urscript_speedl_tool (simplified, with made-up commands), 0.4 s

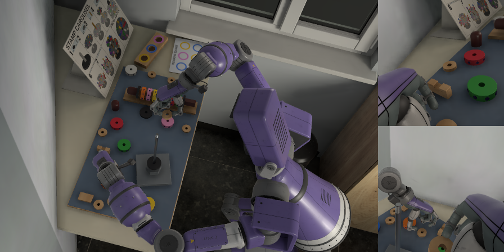R 72 1276 836, 1 94 -34, -100 0 -4, 18, tips 17 23 107, 18 68 108, 6 45 63, -10 42 56. L -112 1506 752, 25 94 23, 67 0 -74, 27, tips 16 -18 107, 16 -75 108, 6 -44 74, -10 -40 66. Base. Camera 1539, 10 84 53, 99 -12 0

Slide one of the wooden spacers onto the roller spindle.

right: speedl(in_tool([0.176, 0.061, 0.004, 0.00, 0.00, 0.00]), a=5)
right: rq_move(246)
right: set_thumb([0.000, 0.000, 0.000])
right: set_index([0.000, 0.000, 0.000])
right: set_middle([0.000, 0.000, 0.000])
right: set_ring([0.000, 0.000, 0.000])
left: speedl(in_tool([0.000, 0.000, 0.000, 0.00, 0.00, 0.00]), a=5)
left: rq_move(183)
left: set_thumb([0.000, 0.000, 0.000])
left: set_index([0.000, 0.000, 0.000])
left: set_middle([0.000, 0.000, 0.000])
left: set_ring([0.000, 0.000, 0.000])
set_base([0.000, 0.000, 0.000])
